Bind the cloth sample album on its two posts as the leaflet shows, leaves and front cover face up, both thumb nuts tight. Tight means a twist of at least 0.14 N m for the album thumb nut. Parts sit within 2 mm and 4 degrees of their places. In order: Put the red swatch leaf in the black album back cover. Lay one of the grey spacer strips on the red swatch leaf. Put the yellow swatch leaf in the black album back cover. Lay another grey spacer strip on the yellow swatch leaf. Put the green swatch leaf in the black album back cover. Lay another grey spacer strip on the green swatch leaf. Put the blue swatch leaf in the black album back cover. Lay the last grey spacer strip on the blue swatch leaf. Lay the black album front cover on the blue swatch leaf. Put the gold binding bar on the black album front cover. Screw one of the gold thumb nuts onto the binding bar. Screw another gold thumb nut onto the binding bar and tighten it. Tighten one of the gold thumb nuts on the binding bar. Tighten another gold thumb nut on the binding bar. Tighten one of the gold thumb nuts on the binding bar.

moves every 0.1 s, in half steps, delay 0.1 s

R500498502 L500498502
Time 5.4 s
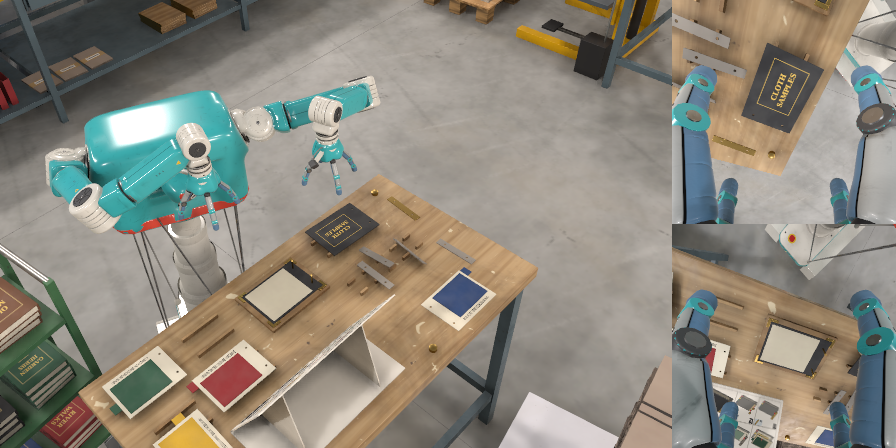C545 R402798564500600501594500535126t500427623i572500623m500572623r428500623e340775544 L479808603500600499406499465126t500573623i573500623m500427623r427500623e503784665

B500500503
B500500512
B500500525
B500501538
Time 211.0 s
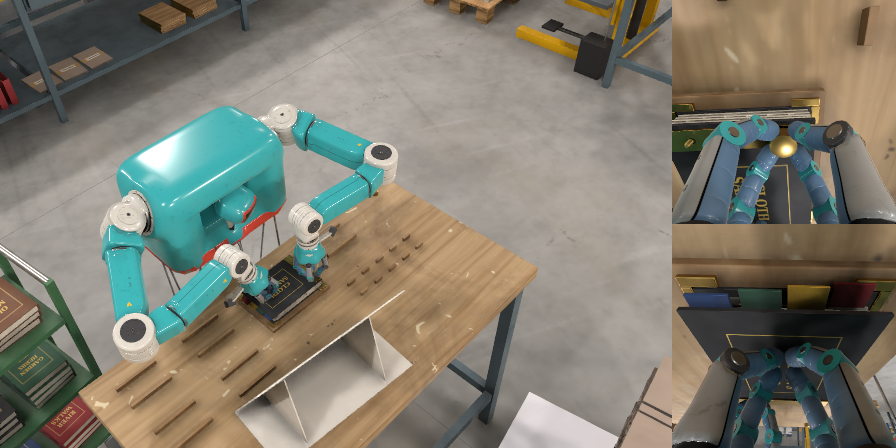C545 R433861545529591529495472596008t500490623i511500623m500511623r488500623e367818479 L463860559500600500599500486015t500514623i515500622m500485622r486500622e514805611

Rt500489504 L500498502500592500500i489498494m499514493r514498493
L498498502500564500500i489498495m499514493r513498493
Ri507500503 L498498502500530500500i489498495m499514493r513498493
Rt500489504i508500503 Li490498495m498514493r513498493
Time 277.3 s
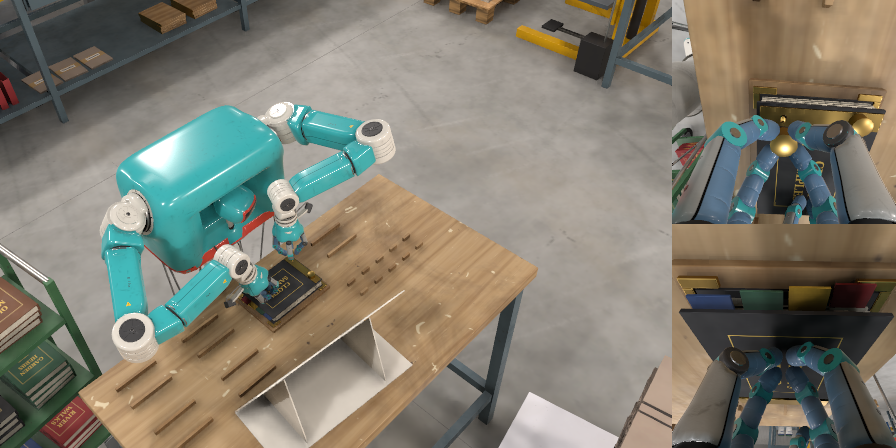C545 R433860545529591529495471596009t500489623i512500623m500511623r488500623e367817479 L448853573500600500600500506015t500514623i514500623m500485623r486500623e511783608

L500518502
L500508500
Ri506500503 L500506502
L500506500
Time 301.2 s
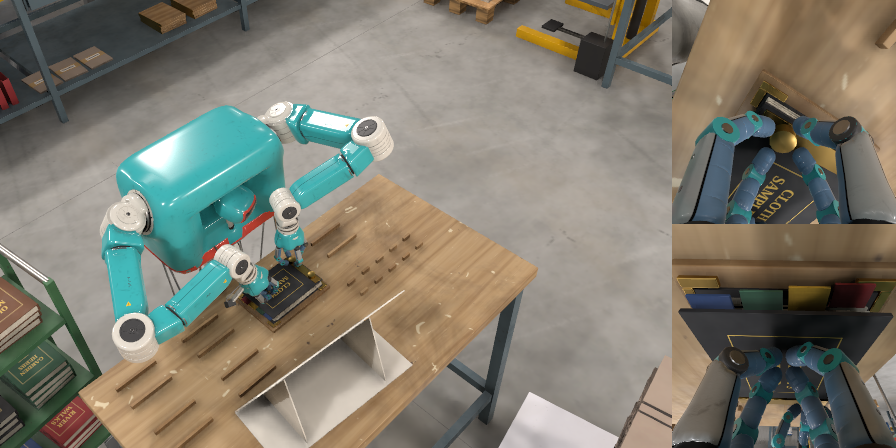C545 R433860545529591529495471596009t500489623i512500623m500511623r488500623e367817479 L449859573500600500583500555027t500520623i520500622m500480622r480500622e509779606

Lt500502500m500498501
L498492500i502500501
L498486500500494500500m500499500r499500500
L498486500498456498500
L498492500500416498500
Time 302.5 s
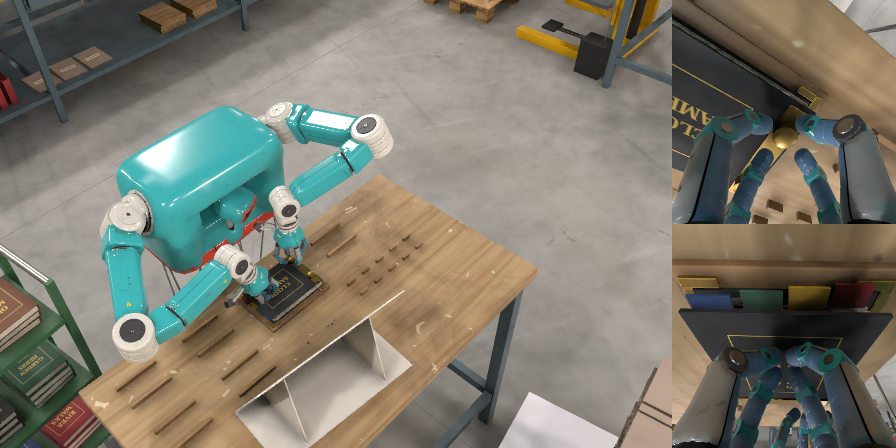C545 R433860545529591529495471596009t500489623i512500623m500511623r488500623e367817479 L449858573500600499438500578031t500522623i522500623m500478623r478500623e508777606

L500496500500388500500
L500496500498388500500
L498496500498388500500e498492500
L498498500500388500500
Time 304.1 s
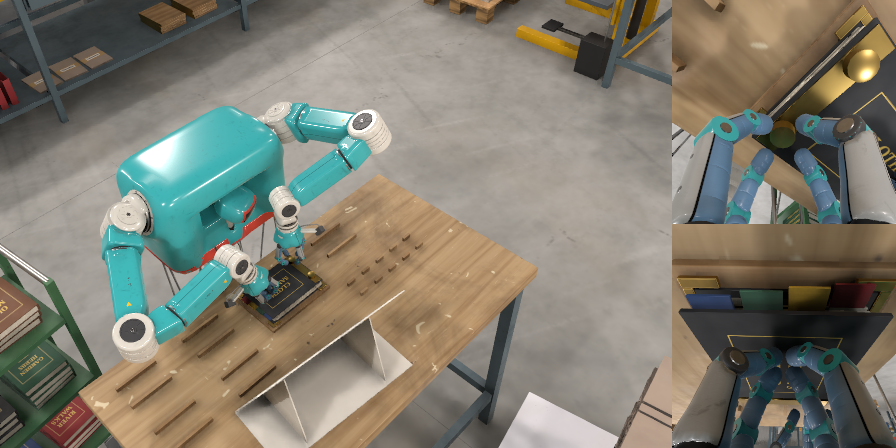C545 R433860545529591529495471596009t500489623i512500623m500511623r488500623e367817479 L448857573500600500575500434031t500522623i522500623m500478623r478500623e507773606

L500504500500388498500
L500506500500394500500t500496500i495500500m500504500r504500500
L498504500500430500500t500495500m500505500r505500500
L500500500500472500500t500495500i494500500m500505500r505500500
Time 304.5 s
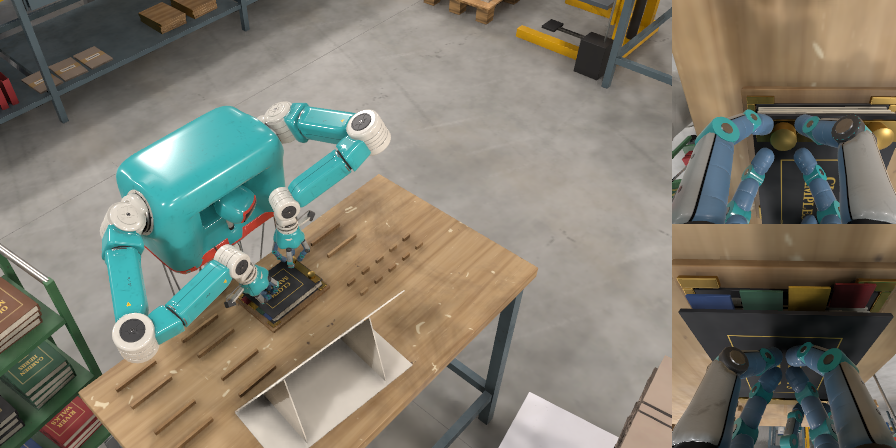C545 R433860545529591529495471596009t500489623i512500623m500511623r488500623e367817479 L449859573500600500600500506027t500520623i520500623m500479623r479500623e506773605

L500498500500494500500t500495500i495500500m500505500r505500500
Lt500496498i493500497m500506497r506500497
L498498500t500492496i487500493m500512494r511500494
Lt500493496m500510494
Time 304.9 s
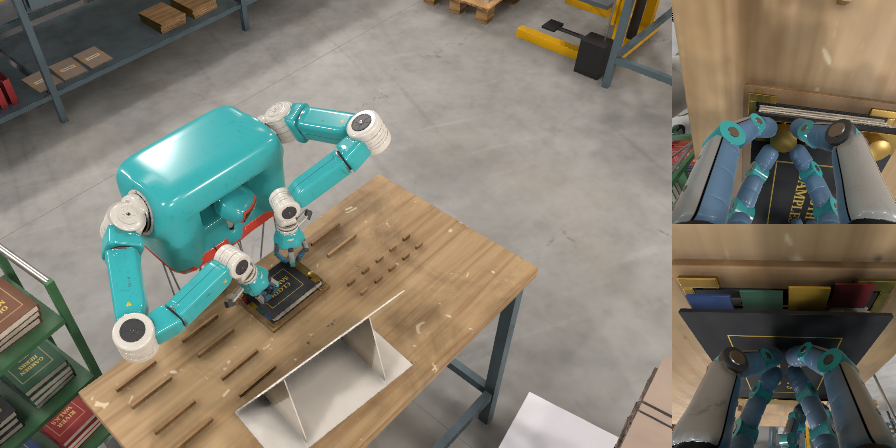C545 R433860545529591529495471596009t500489623i512500623m500511623r488500623e367817479 L449859573500600500599500512018t500516623i517500624m500484623r485500623e506773605

Rt500494503 L500498500t500493496i487500493m500510495
Ri505500503 Lt500491495i485500492m500511494r511500494
Lm500512494r512500494
Lt500490495i484500491m500513493r513500493
Li483500491m500514493r514500493
Ri506500502
Lt500489495
L500498500
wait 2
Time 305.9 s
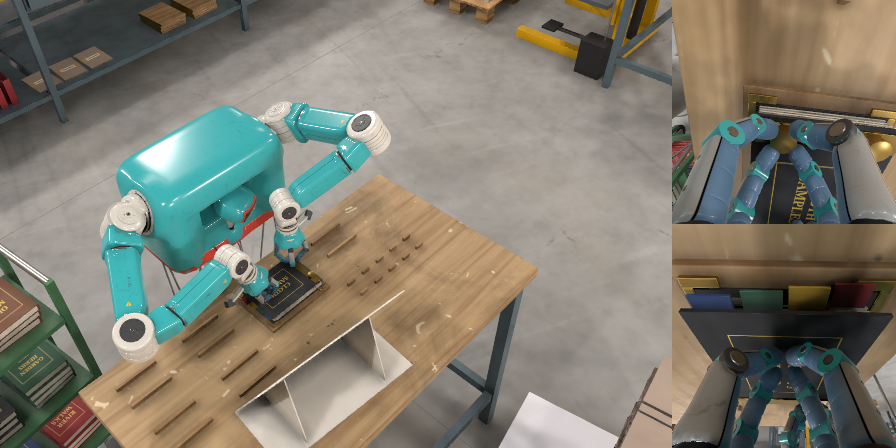C545 R433860545529591529495471596009t500489623i512500623m500511623r488500623e367817479 L449859573500600500599500512016t500515622i516500623m500485622r486500622e506774605

L500498500500546500500t500490494m500513493r513500493e496494498
L498498500500592500500
L498498500500612500500
L498498500500616502500t500490495
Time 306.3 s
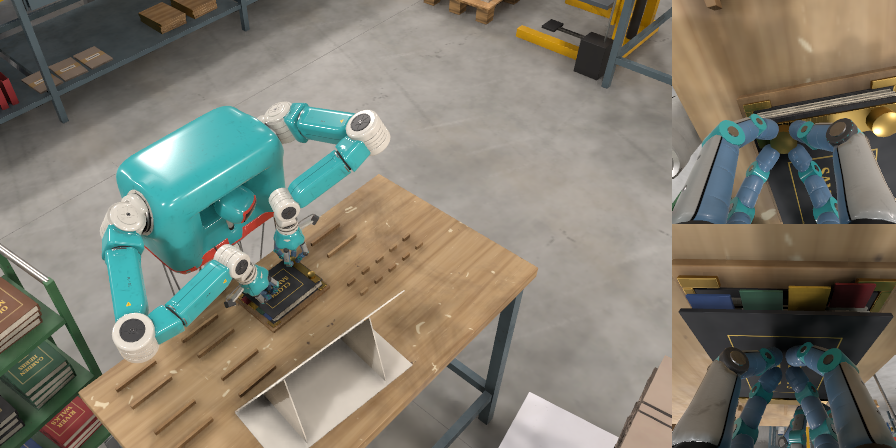C545 R433860545529591529495471596009t500489623i512500623m500511623r488500623e367817479 L448860573500600500595500469016t500515622i516500623m500485622r486500622e506773605

L498498500500618502500t500488493i480501488m500517490r516501491e500500500
L498498500500618500500t500485492i477501486m500520488r519501489
L498496500500620500500t500484491i475501484m500522486r521501487
L498496500500620500500r522501487
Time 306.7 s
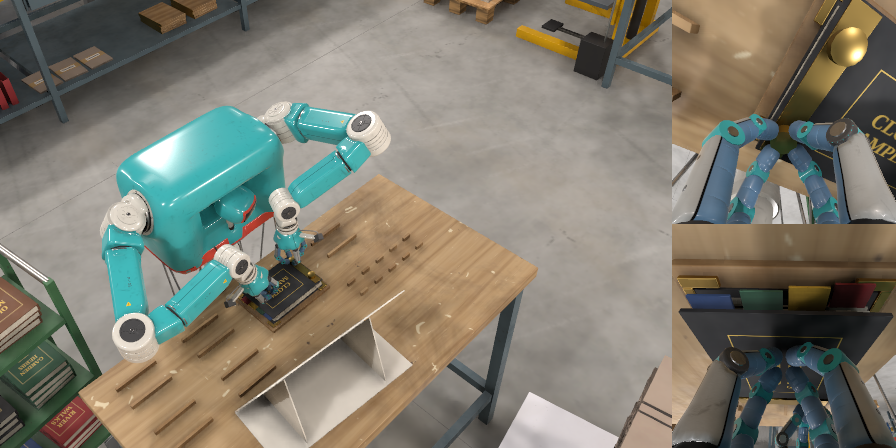C545 R433860545529591529495471596009t500489623i512500623m500511623r488500623e367817479 L448860573500600500538500407016t500515622i515500622m500485622r486500621e506774605

L498498500500618500500r521501487e502502500
L498498502500618502500i475501484r521501487
L500496502500618502500
L500496500500618500500e502500502
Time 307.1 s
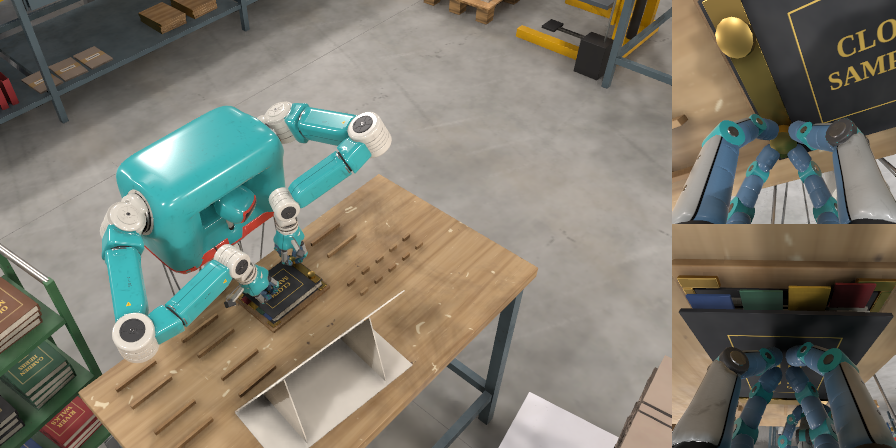C545 R433860545529591529495471596009t500489623i512500623m500511623r488500623e367817479 L448860573500600499453499412016t500515622i515500622m500485622r486500621e507775605

Rt500493502 L500498500500618500500t500487492i478501487m501519489r517501490
L500496502502612500500t500490494i483501490m501515492r513501493
L500496502502572500500t500489494i481501489m501516491r515501492
L498498500500530500500i482501490m501515492r514501492
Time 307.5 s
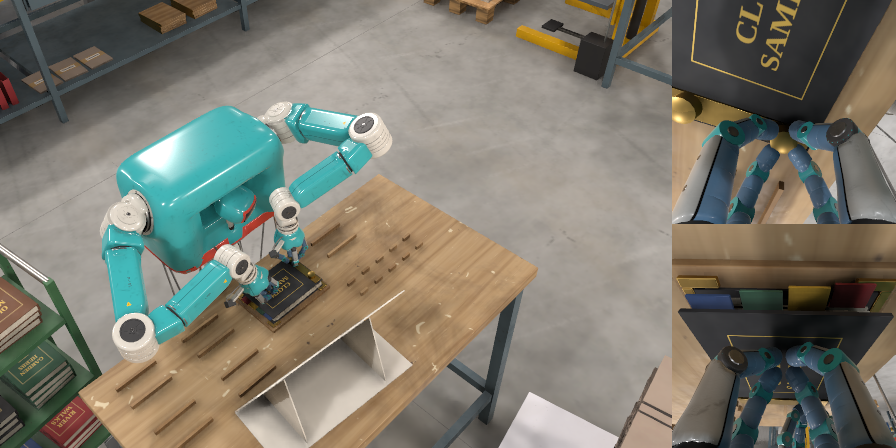C545 R433860545529591529495471596010t500488622i512500623m500511623r488500623e367817479 L449860573500600500404500474016t500515622i515500622m500485622r486500621e507776605

Rt500494503 L498496500500508500500i481501489m501516491r515501492
Li481501489m501516491r515501492
Lt500486493i478501487m501519489r518501490
Lt500488494i481501489m501516491r515501492
Ri506500503 L498496502500506500500i481501489m501516491r515501492e498494500
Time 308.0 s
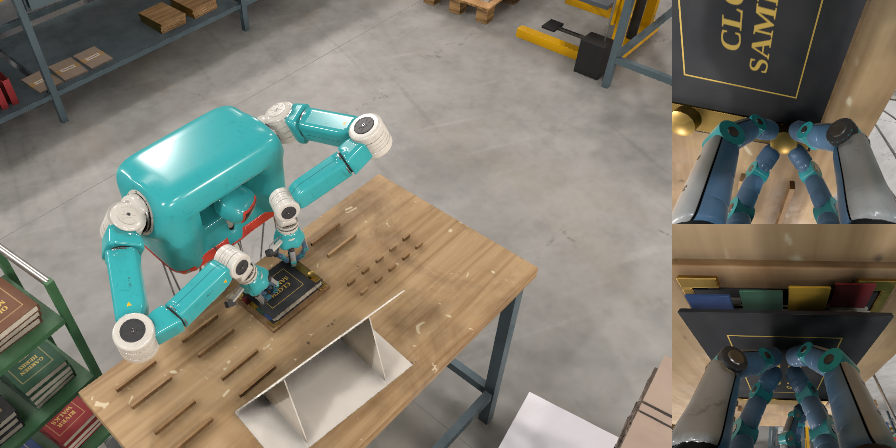C545 R433860545529591529495471596010t500488622i512500623m500511623r488500623e367817479 L449860573500600500402500480016t500515622i515500622m500485622r486500622e507776605

L500498502500542500500t500489494i481501489m501516491r515501492e498494500
L500498502500580500500i482501490m501515492r515501492
L498496502500600502500i482501490m501515492r514501493
L498498500502604502500i482501490m501515492r514501493
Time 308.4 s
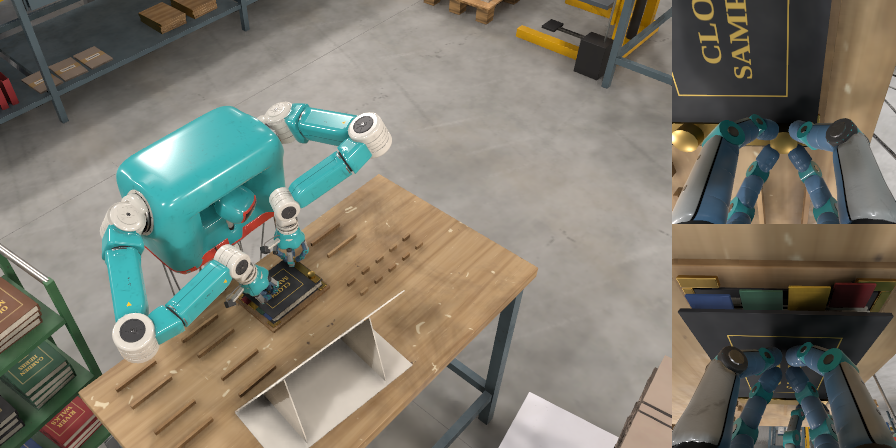C545 R433860545529591529495471596010t500488623i512500623m500511623r488500623e367817479 L449860573500600499400500510016t500515622i515500622m500485622r486500622e507775605

Rt500495503i507500503 L500498500502606500500i481501489m501517491r515501492e498498498
L500496502500608500500t500487492i479501487m501519489r518501489
L498496502500608500500t500488493i481501489m501516491r516501491
L500498502500606500500t500490494i483501490m501515492r514501492e498500498
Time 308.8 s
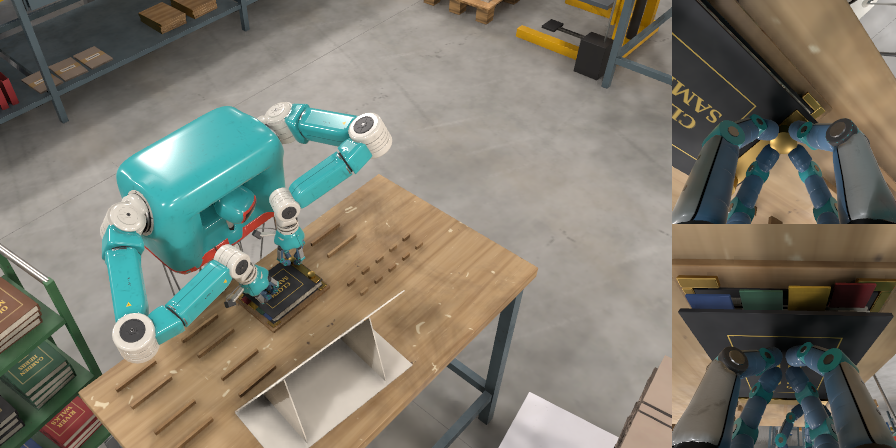C545 R433860545529591529495471596009t500489623i512500623m500511623r488500623e367818479 L449860573500600500436500577016t500515622i515500622m500485622r485500622e507776605

L500498500500606500500t500488493i480501488m501518490r517501491
L498498500502608500500t500489494i481501489m501516491r515501492
L500498502502608500500i481501489m501516491r515501492
L500496502500606500500t500487493i480501488m501518490r517501490e498498500
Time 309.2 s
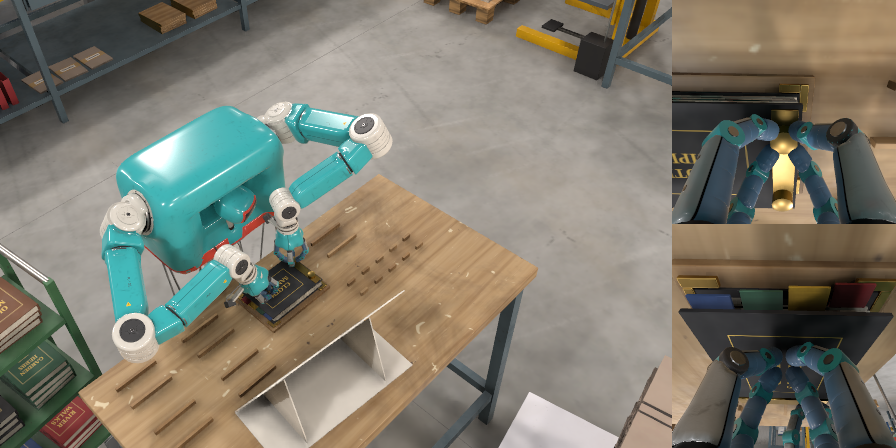C545 R433860545529591529495471596009t500489623i512500623m500511623r488500623e367817479 L449860573500600500510500600016t500515622i515500622m500485622r485500622e507777605

L500498502500606500500t500486492i477501486m501521488r520501488
Rt500494503 L500498502500600500500t500484491i475501484m501523486r522501486
L500496500502566500500t500483490i474501483m501524485r523501485
L500496502502528500500i474501483m501524485r523501485
